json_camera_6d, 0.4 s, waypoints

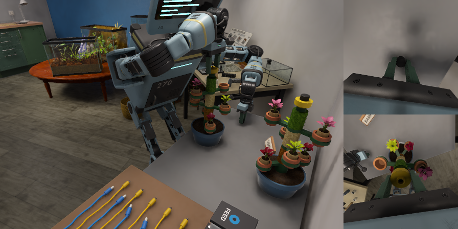R 179 -199 919, 2 86 50, -70 37 -61, 47. L 416 34 1232, 1 86 51, 64 -39 66, 24. Base. Camera 1373, -2 -86 -50
{"right": {"position": [0.179, -0.199, 0.919], "rotation": [0.717, 0.340, -0.609, -0.697, 0.372, -0.613], "gripper": 0.047}, "left": {"position": [0.416, 0.034, 1.232], "rotation": [-0.766, -0.319, 0.558, 0.643, -0.393, 0.658], "gripper": 0.024}, "base": [0.000, 0.000, 0.000]}

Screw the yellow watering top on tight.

{"right": {"position": [0.179, -0.199, 0.919], "rotation": [0.420, 0.450, -0.788, -0.907, 0.226, -0.355], "gripper": 0.046}, "left": {"position": [0.416, 0.034, 1.232], "rotation": [-0.766, -0.319, 0.558, 0.643, -0.393, 0.658], "gripper": 0.012}, "base": [0.000, 0.000, 0.000]}
